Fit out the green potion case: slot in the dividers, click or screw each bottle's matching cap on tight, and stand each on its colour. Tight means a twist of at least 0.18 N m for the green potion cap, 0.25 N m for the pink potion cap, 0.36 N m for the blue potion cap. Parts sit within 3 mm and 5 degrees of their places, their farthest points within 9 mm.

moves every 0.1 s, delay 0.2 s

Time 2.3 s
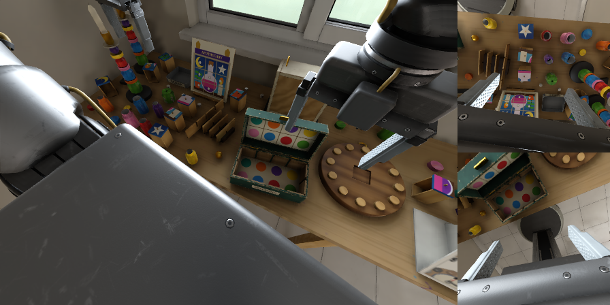C560 R539555287500600500582500443110e592478252 L436556368500600500418500557110e400480316 E536559

hold
E491499
E467497
E434495
E401493
E376491
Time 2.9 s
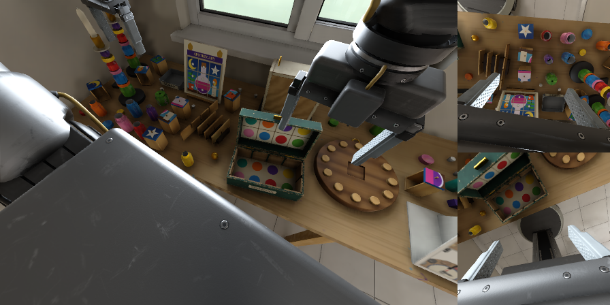C560 R535555289500600500586500449110e591478258 L426556363500600500414500551110e395480308 E532558

E363489
E365489
E382491
E411493
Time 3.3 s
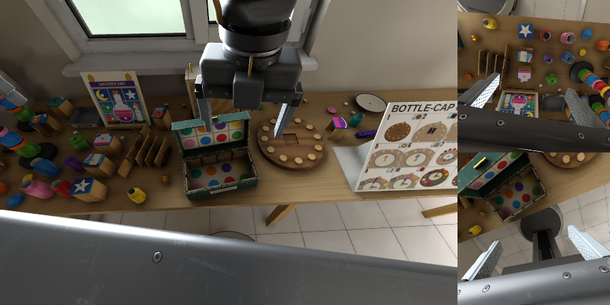C557 R497556297500600500600500506110e560479303 L365557297500600500400500494110e370481234 E498556

E447496
hold
hold
hold
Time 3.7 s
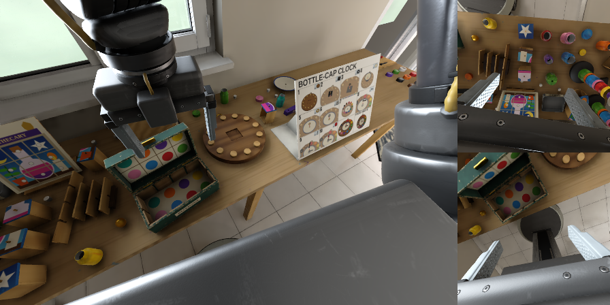C556 R478556292500600500594500535110e537479316 L352558254500600500406500465110e375482195 E481554

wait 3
R500499500 L500499500
R500495500e500495500 L500495500e500495500
R500488500e500488500 L500488500e500488500
R501480500e501480500 L501479500e501480500
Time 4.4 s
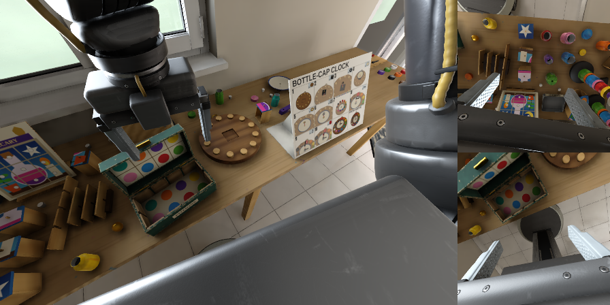C556 R476556292500600500593500536110e535479317 L351558251500600500407500463110e375482193 E480554

R501473500e501476498 L501473500e502476500
R501473500e501475498 L501473500e502475500
R500475500e500476499 L500475500e501476500
R500477500e500477500 L500477500e500477500
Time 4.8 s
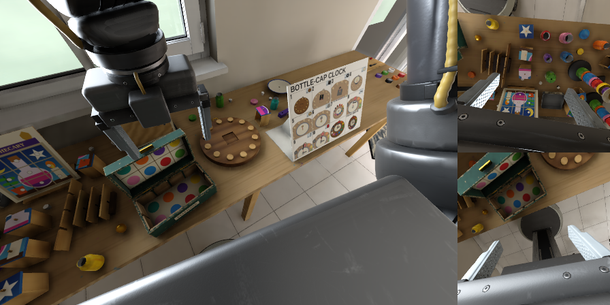C556 R476555292500600500593500536110e535479316 L352557251500600500407500463110e376481193 E480554

R500478500e500478500 L500478500e500478500
R500478500e500478500 L500478500e500478500
R500479500e500478500 L500478500e500478500
R500481500e499479502 L500481500e498479499
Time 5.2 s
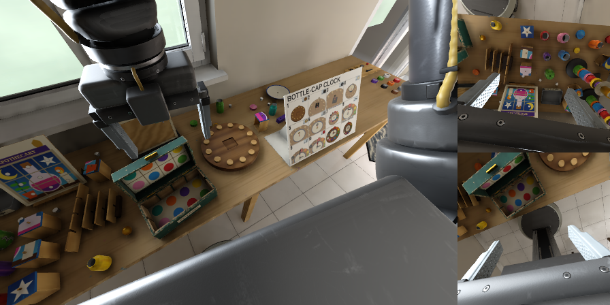C556 R477554292500600500593500536110e536478316 L352556251500600500407500463110e376481193 E480554

R500488500e498484504 L500488500e496485499
R500495500 L500495500
hold
hold
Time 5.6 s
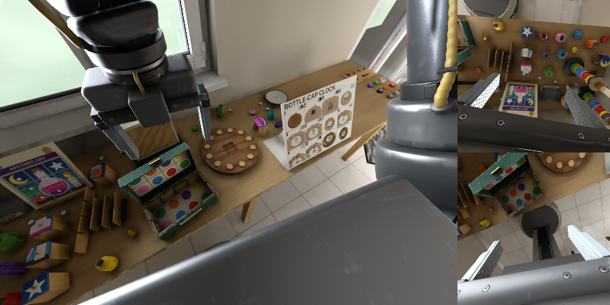C556 R476556292500600500593500536110e535479317 L351558251500600500407500463110e375482193 E480554

hold
hold
hold
L500500499
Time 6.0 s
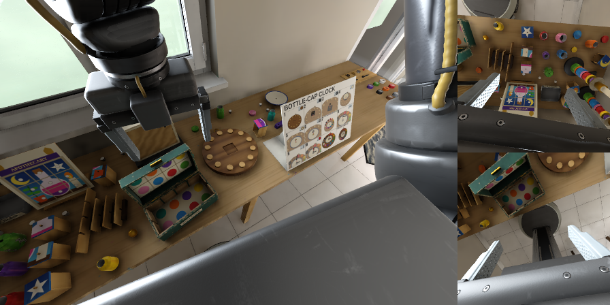C556 R476556292500600500593500536110e535479317 L351558251500600500407500463110e375482193 E480554

L498502497501499500500
L497504494501498499500
L495507490502496498500
L493510486502495498500
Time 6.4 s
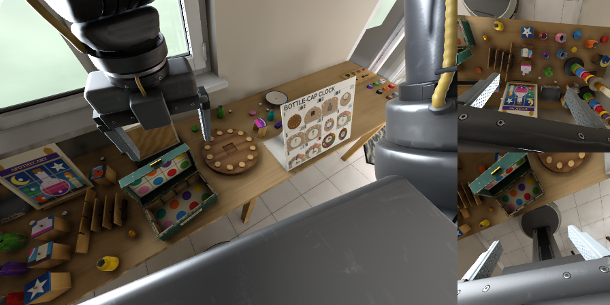C556 R476556292500600500593500536110e535479317 L351558251500600500407500463110e375482192 E480554

L491513483503494497500e494514480
L491517481503493496500e493516478
L492522480504492495500e491522475
L493526481504491495500
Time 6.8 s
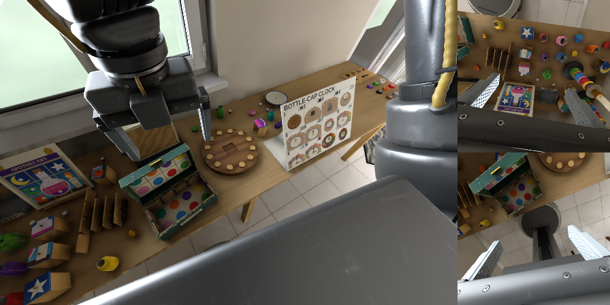C556 R476556292500600500593500536110e535479317 L349562246503600504410504457110e373487186 E480554

L495530482504491494500
L497534484504492493500
L500538487504492492500
L504541492504492491500e486542481
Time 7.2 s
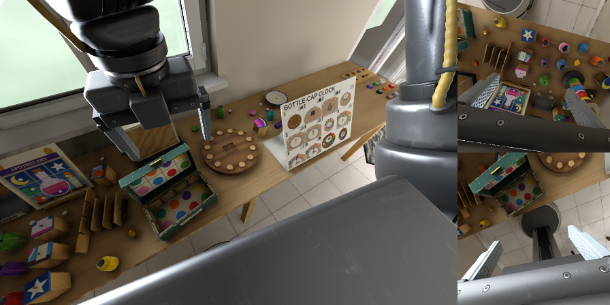C556 R476556292500600500593500536110e535479317 L346572238510599511416514447110e368497175 E480554

L508542498504493491500e485545485
L512544504503495490500e483548492
L516544510503497490500e483549499
L520545517502498491500e483548504
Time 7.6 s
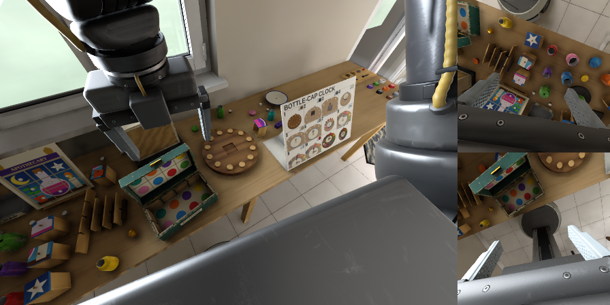C556 R476556292500600500593500536110e535479317 L347588234520596518425527440110e363514167 E480554

L524542523502500492500e484546511
L527539527501502492500e484542520
L530535531500504493500e483540526
L530530533500505495500e484535531
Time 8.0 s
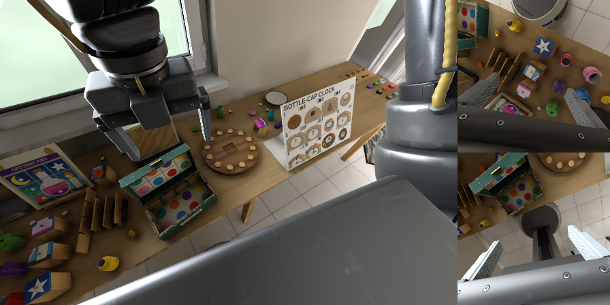C556 R476556292500600500593500536110e535479317 L356608242533591523431540439110e355538171 E480554

L529525535499506497500
L529520535499508499500
Re499500500 L528516533498509501500e489514544
L524511532498509503500e490506545
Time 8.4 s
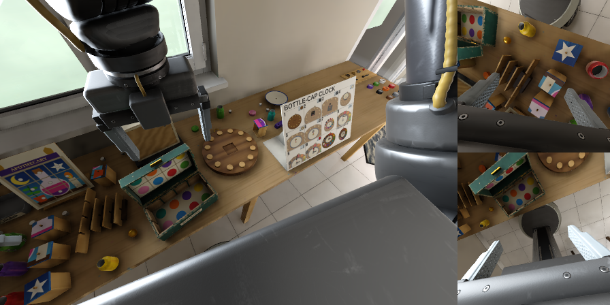C556 R476556292500600500593500536110e535479317 L367620256541589519430544444110e348550185 E480554

L520507531498510506500e493499547
L517504527497509508500e495493546
L512501523497508509500e498488542
L507498520498508510500e500482539
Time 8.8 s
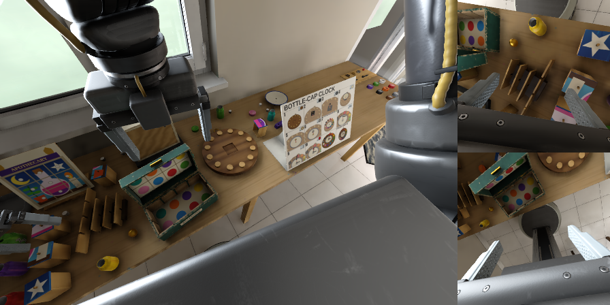C556 R476556292500600500593500536110e535479317 L376625267539591512422540452110e346552199 E480554

L502496518498507510500e500479534
L498494515498506511500e503477532
L495493513498505511500e504477528
L493491511499504511500e505476523
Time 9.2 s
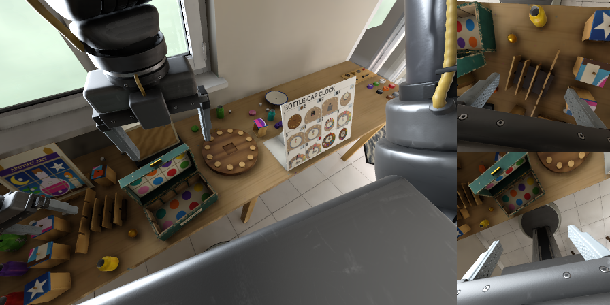C556 R476556292500600500593500536110e535479317 L379624276528596505413528460110e345545215 E480554

L491491509499503511500e506475520
L491490506499502510500e506478516
L491490505499502509500e506481514
L492492504500502507500e506484511
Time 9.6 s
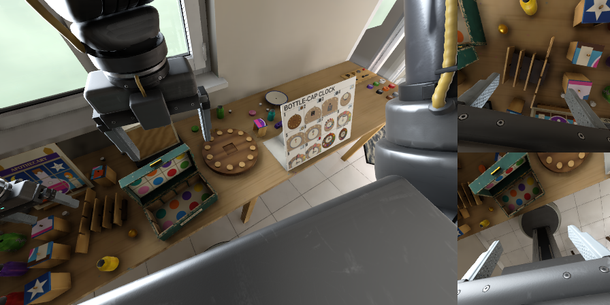C556 R476556292500600500593500536110e535479317 L376621280513599501407513464110e347536225 E480554

L493494503500501506500e504487507
L494495502500500504500e504491506
L496496501500500503500
hold
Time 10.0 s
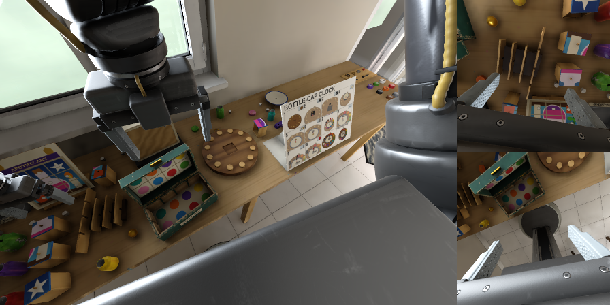C556 R476556292500600500593500536110e535479317 L372618282503600500406502467110e348529229 E480554

hold
hold
L501508501500500500478
L501517502500500500460
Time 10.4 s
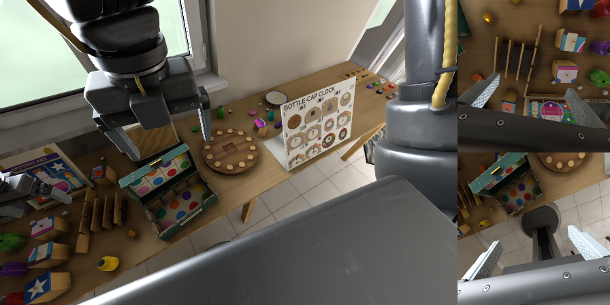C556 R476556292500600500593500536110e535479317 L371617282500600500406500467110e349528230 E480554

L501530503499501500460
L501538504500501500460
L501541504500500500460
L501538504500500500460e499525510
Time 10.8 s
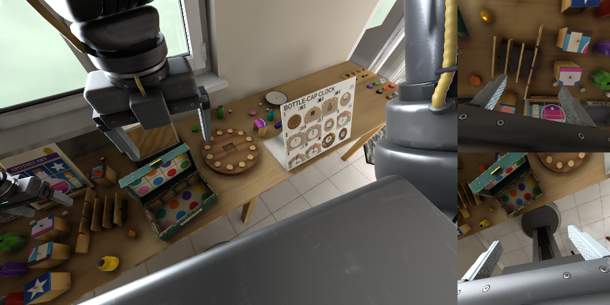C556 R476556292500600500593500536110e535479317 L371625283500600500406500467073e349533234 E480554

L501529503500500500473e499522507
L501520501e499515503
L500509501e500506502
L501503500e499501499
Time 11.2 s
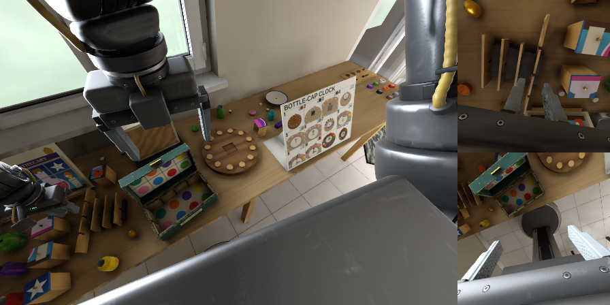C556 R476556292500600500593500536110e535479317 L372638284500600499406500467024e349540237 E480554

hold
hold
L500500500
L499505500
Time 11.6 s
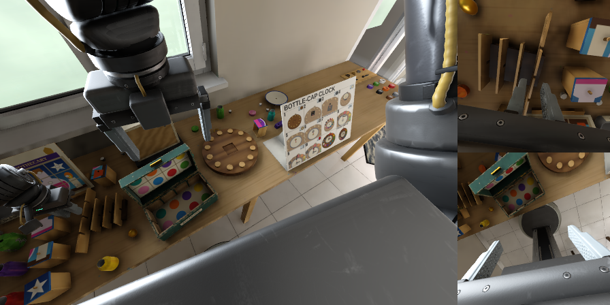C556 R476556292500600500593500536110e535479317 L372641285500600500406500467024e349542237 E480554

L499515500
L499525500e499520502
L499531500e500526503
L499529500e501520502
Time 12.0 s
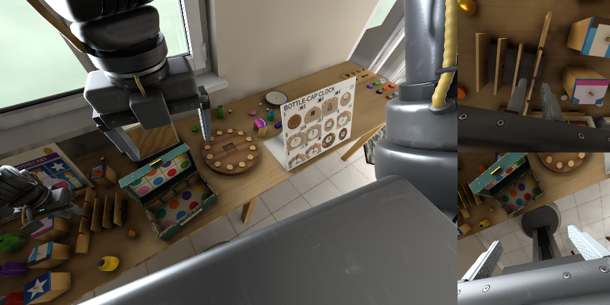C556 R476556292500600500593500536110e535479317 L372644285500600499406500467024e349543238 E480554

L500522500501500500500
L500512500
hold
hold
